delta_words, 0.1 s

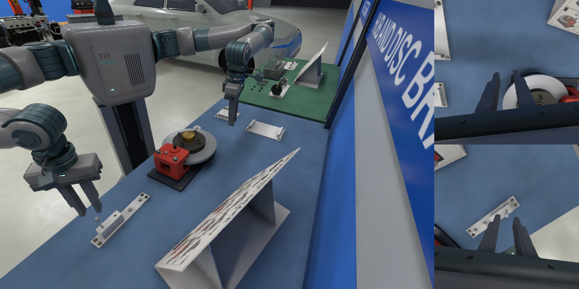R -328 470 312, 0 100 0, -96 0 -29, 27. L 72 429 706, 0 100 0, -30 0 -96, 29. Base. Camera 607, 1 62 79, 100 -2 0

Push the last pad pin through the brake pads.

R down 12 L right 0 close 1 B500500500
